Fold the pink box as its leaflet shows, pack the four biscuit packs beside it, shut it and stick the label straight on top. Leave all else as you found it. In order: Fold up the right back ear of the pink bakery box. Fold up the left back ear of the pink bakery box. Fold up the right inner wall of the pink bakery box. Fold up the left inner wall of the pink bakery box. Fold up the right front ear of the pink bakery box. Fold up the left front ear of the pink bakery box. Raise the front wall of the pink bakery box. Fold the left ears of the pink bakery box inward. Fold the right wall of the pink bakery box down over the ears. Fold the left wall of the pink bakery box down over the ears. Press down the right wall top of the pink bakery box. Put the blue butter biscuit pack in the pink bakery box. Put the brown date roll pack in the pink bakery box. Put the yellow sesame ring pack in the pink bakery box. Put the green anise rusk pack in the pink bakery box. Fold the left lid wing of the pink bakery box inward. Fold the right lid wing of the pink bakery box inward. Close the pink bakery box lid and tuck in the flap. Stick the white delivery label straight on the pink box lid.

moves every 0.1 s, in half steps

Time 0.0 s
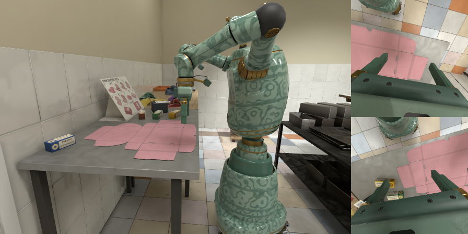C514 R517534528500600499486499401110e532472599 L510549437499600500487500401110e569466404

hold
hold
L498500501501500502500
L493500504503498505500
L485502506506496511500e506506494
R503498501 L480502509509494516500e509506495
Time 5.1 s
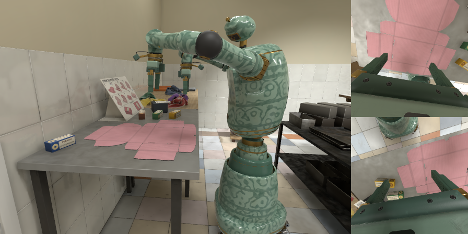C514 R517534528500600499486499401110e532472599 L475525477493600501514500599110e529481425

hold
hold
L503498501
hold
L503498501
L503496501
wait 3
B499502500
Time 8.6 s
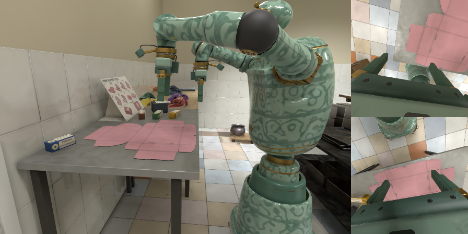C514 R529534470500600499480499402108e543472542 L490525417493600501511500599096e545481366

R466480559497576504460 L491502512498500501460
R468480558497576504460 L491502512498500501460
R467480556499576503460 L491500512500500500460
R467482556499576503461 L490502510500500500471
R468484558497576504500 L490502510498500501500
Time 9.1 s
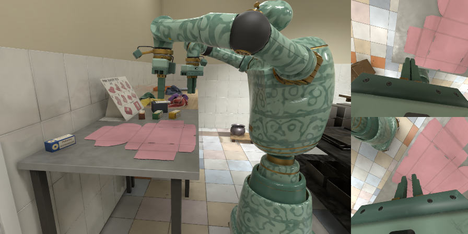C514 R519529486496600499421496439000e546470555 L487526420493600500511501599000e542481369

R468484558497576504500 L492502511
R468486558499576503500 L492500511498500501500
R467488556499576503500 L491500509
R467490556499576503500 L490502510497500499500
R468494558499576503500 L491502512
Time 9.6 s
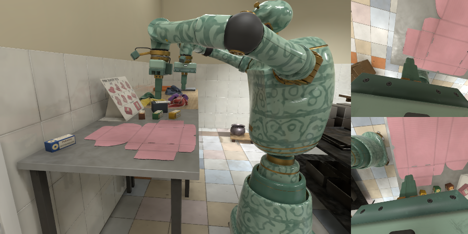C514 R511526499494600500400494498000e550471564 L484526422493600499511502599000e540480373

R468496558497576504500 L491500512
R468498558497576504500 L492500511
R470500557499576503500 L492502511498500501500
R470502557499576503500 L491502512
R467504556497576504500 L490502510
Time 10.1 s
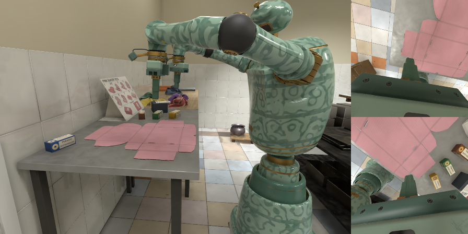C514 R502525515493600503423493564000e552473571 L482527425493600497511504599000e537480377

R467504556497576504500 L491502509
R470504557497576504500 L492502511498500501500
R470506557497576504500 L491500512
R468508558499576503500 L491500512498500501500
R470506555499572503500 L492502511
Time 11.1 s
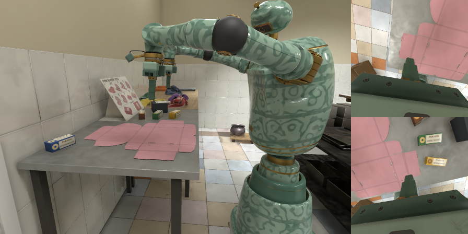C514 R490528536494600506512495599000e553477575 L478528429492600496511505599000e535480382

hold
L500498500
hold
R502498499
L502500499
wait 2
R501504502e496508500 L500502500
R500516500e496520505 L500516500e496514497
R500534500499500498500e492534507 L498534501499500498500e493526495
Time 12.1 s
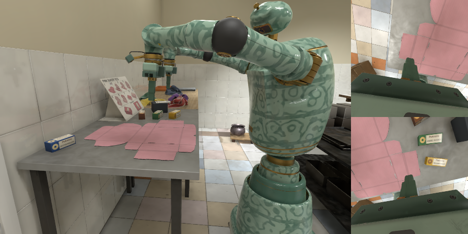C514 R490529536494600506511495599000e552479575 L478530429492600496511505599000e534482382

R498546501e490544510 L498546501e488540495
R498556501e488548511 L499556498e486548491
R500548500e490542510 L500548500e491544487
R504540498e490540510 L502540499e490542490
R502534499e490538510 L502534499e489540492
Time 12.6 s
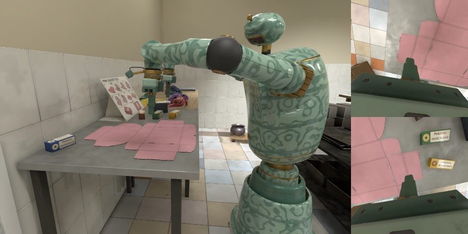C514 R489543536494600506511495599000e550490578 L477543429493600495511505599000e531493380

R500536500e490538510 L502536499e491540491
R502532499e491536509 L502532499e491534491
R503532501e491534509 L503532501e491534491
R503534501e490536510 L503532501e489538492
R502532499e491538512 L503532501e490540490
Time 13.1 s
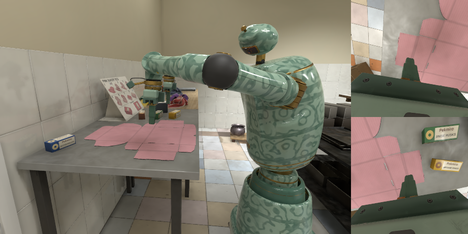C514 R489552536494600506511495599000e547500581 L477552429493600495511505599000e529503377

R504520498e492534511 L504522498e492534489
R504504500501500502500 L504504500501500502500
R504496500
hold
hold
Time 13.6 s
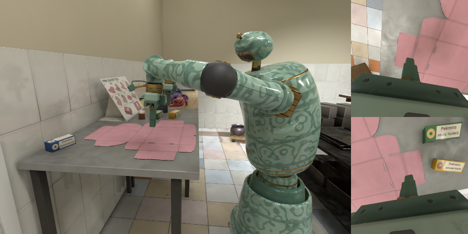C514 R490554536493600506511495599000e547504583 L478554429492600496511505599000e528507376

hold
R466518505 L465518503
R433532507 L433532507
R413542508 L413542508
R416544509500500500500 L418544508
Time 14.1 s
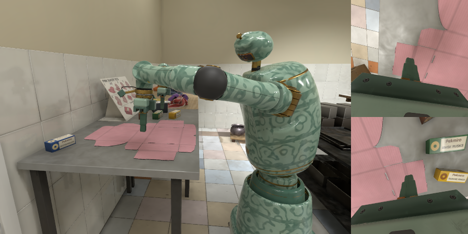C514 R478560537494600506511495599000e541508576 L466561430493600496511505599000e523510383

R436554507 L437552505
R455562506 L456562503
R477544503 L477544503
R494516501 L492516502
hold
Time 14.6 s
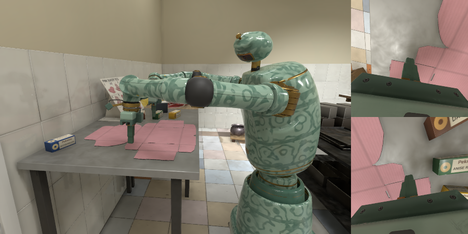C514 R468572538495600506511495599000e535515569 L456572431493600496511505599000e518517391

hold
R496518502 L496516502
R495534503 L493532504
R495540503 L491540505
R495536503 L491536505
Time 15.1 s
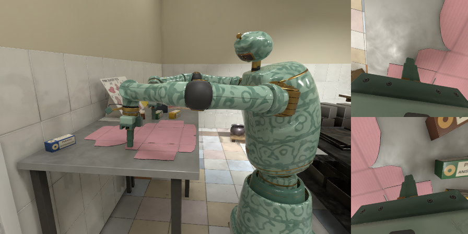C514 R467577539494600506511495599000e535518569 L454577432493600496511505599000e518520392

R499530503 L496528502
R501522502 L500520500
R502516499 L502516499
R502514499 L500514500
L500514500
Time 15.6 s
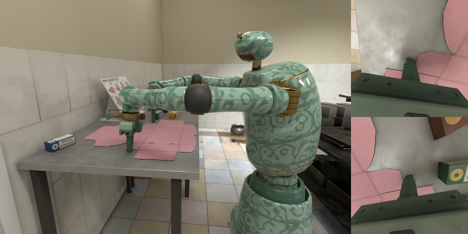C514 R466582539493600506512495599000e534521569 L454582432492600496511505599000e517523393

hold
hold
R501510488 L501510511
R499506480 L503506519
R498504476 L503504523
hold
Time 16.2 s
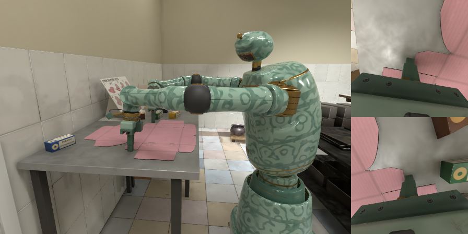C514 R466582537494600506512494599000e534521567 L454582434493600495511506599000e517523394

R498504492 L500504509500500500500
hold
hold
R500500496
R501492497
R501476493
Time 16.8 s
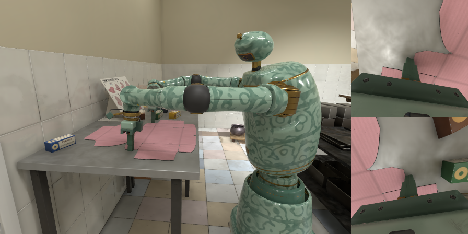C514 R466581537494600507512494599000e534520567 L454582434493600494510506599000e517522395

R500460487497500499500
R497450474489500501500
R495446462479500502500
R494454446472498504500
R493468436472496504500
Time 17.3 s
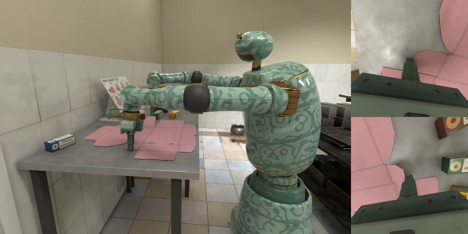C514 R466570533493600498512503599000e534516567 L454582434493600494510507599000e517522395

R489492417476496502500
R488510411480500501500
R492532418488500502500
R494552435
R495564457496500502500
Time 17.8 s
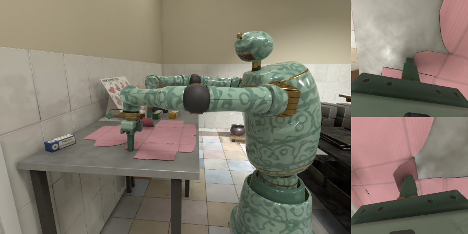C514 R463574510491598481510520598000e530522558 L454582434493600495510506599000e517522395

R497560477
R500538491 L499504512
L499504514
L498500517
L498492517
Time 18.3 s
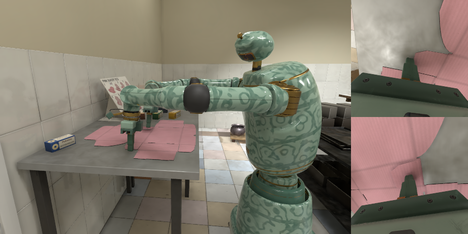C514 R463580508490598480510521597000e530526557 L454582435493600494510507599000e517522396

R501516497499498498500 L500476521
L504458525506502499500
L506450536512504498500
L505448547521504498500
L507456560529504496500
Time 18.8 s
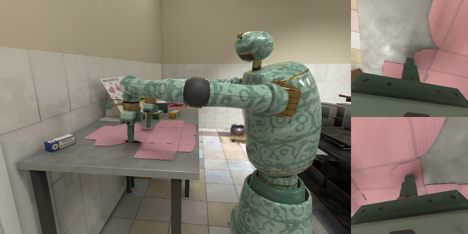C514 R463580508491598481510520597000e530526556 L454571439493600500511501599000e517517397

L507470571532502496500
L509498588525502496500
L508512591519502497500
L510532581513502500500
L507550564507500501500
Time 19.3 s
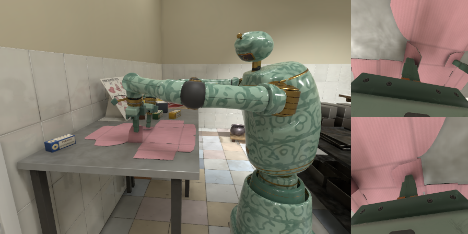C514 R463580508491598480510521597000e530526557 L456570460496598520513481597000e515521403

L505558543
L502552524502500499500
L500532509
R502508499502500499500 L499506498500500500500
R502476517508500498500 L496472472492500502500
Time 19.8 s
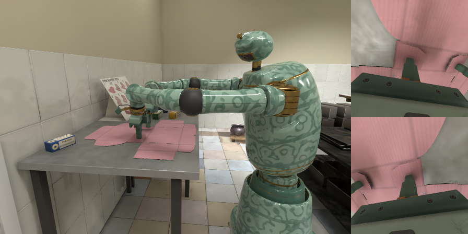C514 R463580508491598480510521597000e530525556 L457580466496598521512480597000e514527407

R506442540517500498500 L494442442483498502500
R510430569520502499500 L495434419479498502500
R521448589521502498500 L502452406479498502500
R539476590517500498500 L521476405482498501500
R564490577510500497500 L546492409488500499500
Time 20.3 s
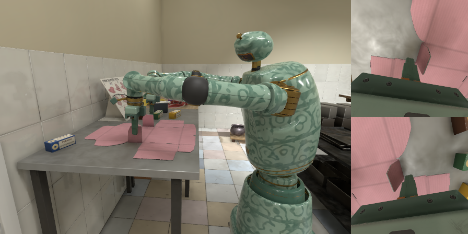C514 R467568525493600496511504599000e534514565 L457568446493600505511496599000e517516396

R583498569506500499500 L566498417493500499500
R590500565506500499500 L573500420496500500500
R590504563505500497500 L573504420495500498500
R588504562504502495500 L573504420495500498500
R588504562 L573504420495500498500
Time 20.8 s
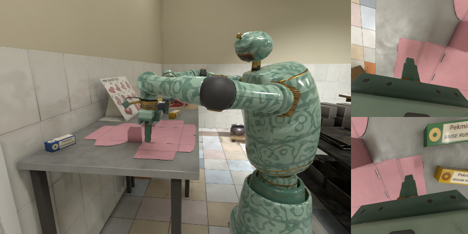C514 R489569543493600502511499599000e549513589 L475569424492600500511501599000e529515371

R585510561505500497500 L570510424495498498500
R567538553 L552538436495498498500
R542564541505500497500 L531564452495500498500
R520550524 L513550473
R507518508
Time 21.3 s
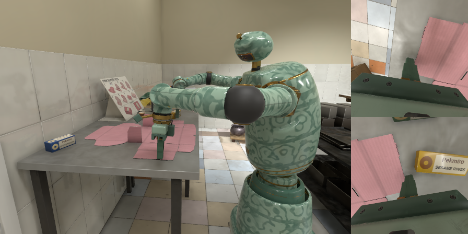C514 R503578555494600506511495599000e561518600 L486578409493600496511505599000e539520358

L504500498
hold
hold
hold
R504510503 L499510503
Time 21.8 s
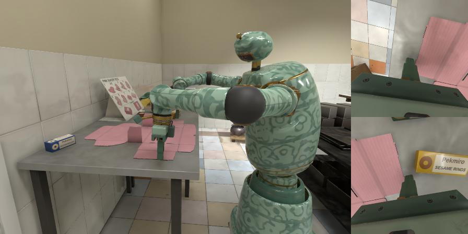C514 R503578555494600506511495599000e561517600 L486579409493600495511505599000e539520358

R502522504500502500500 L497520504
R502522504 L496522502500502500500
R502514499 L499514503
R501508490 L501506511
R499506480 L503504519
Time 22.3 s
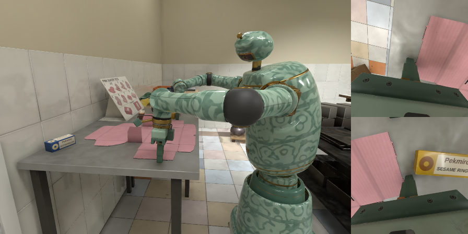C514 R504582555494600506513495599000e561519600 L486582410493600495511506599000e538521359

R498504479 L503504519
L499502512
hold
hold
R499500494 L501502511
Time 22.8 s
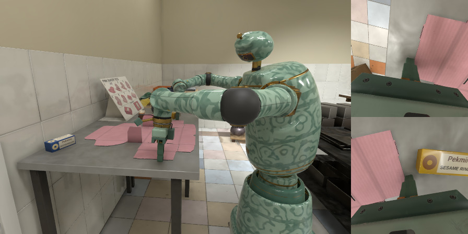C514 R504582554495600507513493599000e559519599 L486582411493600494511507599000e537521360

R499494498
R498478496
R498460488
R497448474488498502500
R495448462479498502500
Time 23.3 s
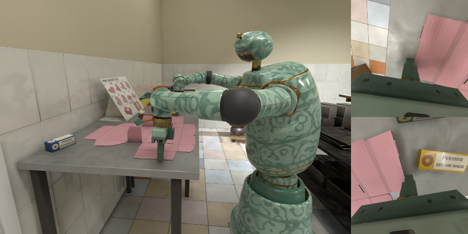C514 R503573552494600502512498599000e560516599 L486582411493600494511507599000e537521360

R494456451472498504500
R494468438471498504500
R491484421475498504500
R488498411481498503500
R489522417487498500500
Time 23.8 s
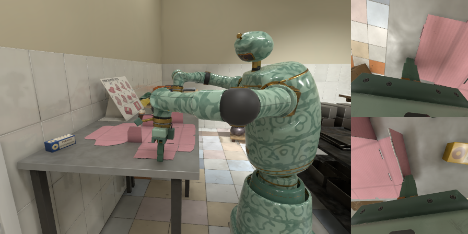C514 R501567533491598483510518598000e557517597 L486582412493600495511506599000e537521360

R493550433491500500500
R497570456
R498574476 L501502506
R500550491 L500504509
R499522498 L501502511
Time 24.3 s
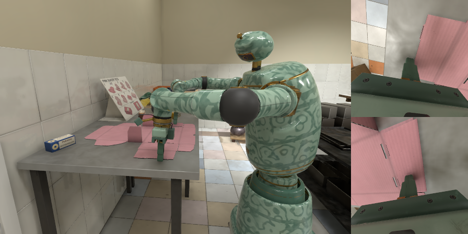C514 R500580525491598480511521597000e551525592 L486582412493600495511506599000e537521360

L500500513
L500492513
L502476517
L502460521504500500500
L504450532512502498500
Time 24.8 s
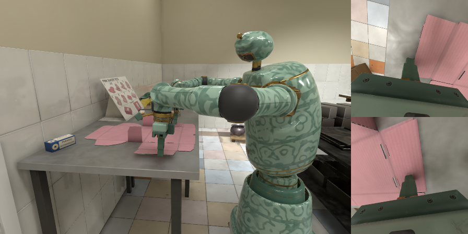C514 R500580525491598481511520597000e551525592 L486578414493600494511506599000e536519361

R501514497 L505448543521502498500
L505456556528502496500
L507468569530502497500
L510486586526502497500
L510498590520502499500
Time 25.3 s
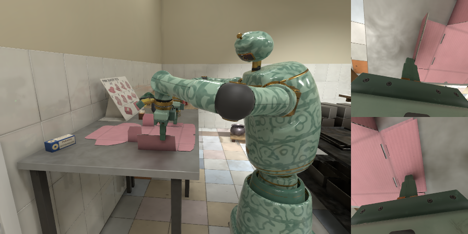C514 R500580525491598481511520597000e551525592 L488567430495599516512485598000e535519363

L508520582513502500500
L507548567508500498500
L506568545
L504570525
L503546510
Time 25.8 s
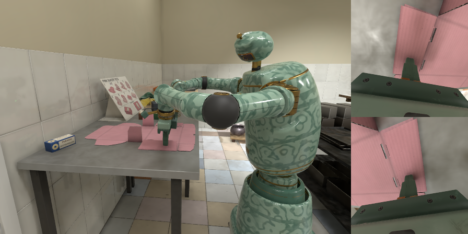C514 R500580525491598480511520597000e551525592 L489580443496598521512480597000e529526369

R502506499 L499512498
R503474510506500499500 L497472474494500501500
R505438527512500498500 L495440448488500502500
R511434558518500499500 L497438422483500502500
R521456582520502499500 L502460410480498501500
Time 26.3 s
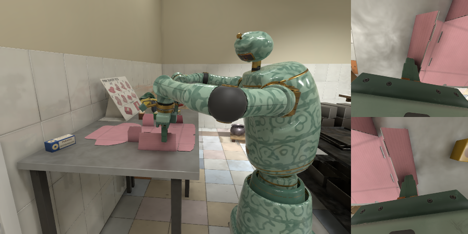C514 R502570534492599490511511599000e553518593 L489570431494599512512489599000e532521366

R541480576519502497500 L521480416480498501500
R562492551516500496500 L545492432483500502500
R582502517514500497500 L575502462485500501500
R586514488511502499500 L587514492488498499500
R562540464511502499500 L569540522489498501500
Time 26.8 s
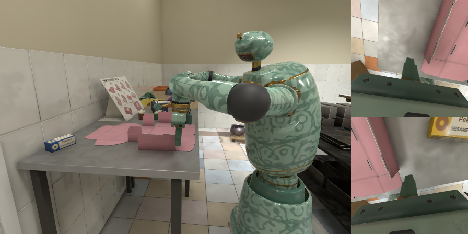C514 R519571540493600502512499599000e562515600 L504571421493600499511502599000e541518357

R531558452510500497500e457512471 L542560541491500500500
R511544465 L519544531495500498500
R504516486 L507516512
L505498502
hold
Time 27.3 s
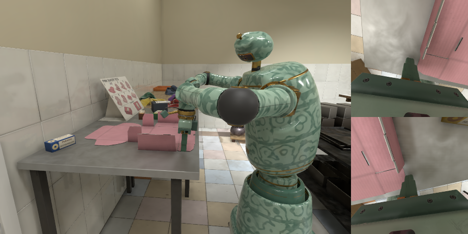C514 R521578534494600506512495599000e556517596 L508578426493600496511505599000e537521361

hold
hold
L500500500
L499500498
hold
hold
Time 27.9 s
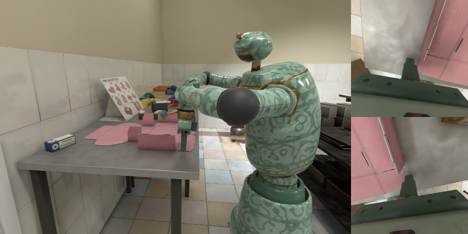C514 R521578534494600506512495599000e556517596 L507579426493600496511505599000e537521360

hold
R498512508 L502510508
R497522515 L500522513
R499522512 L501522511
R501514502 L501514506
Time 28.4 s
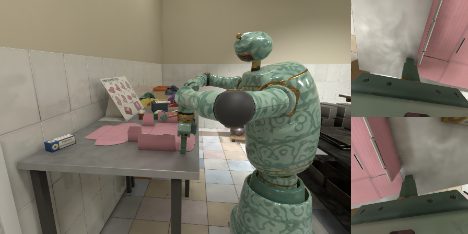C514 R521582536494600506512495599000e557519597 L507582428493600495511505599000e535523362

R501506488 L503506510
R499504480500498500500 L503506519e486494517
R499504480 L501504520e489494513
R498502488 L500504513
hold
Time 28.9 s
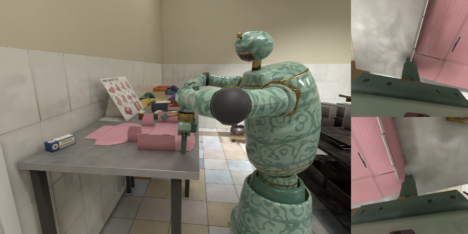C514 R521582533494600506512494599000e555519595 L508582430493600495511506599000e534522364

hold
R500498496
R499492494
R499474489
R497458486
R495450473489500501500
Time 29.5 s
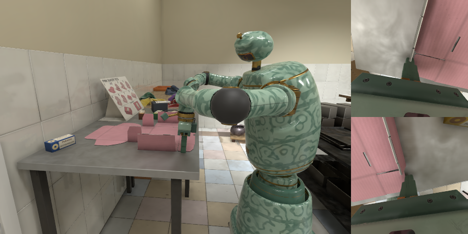C514 R520577533494600507512494599000e554516594 L508582430493600495511506599000e533522364

R494448460479498502500
R495454448472498504500
R493468436471498504500
R490494419475498504500
R488512411481498503500
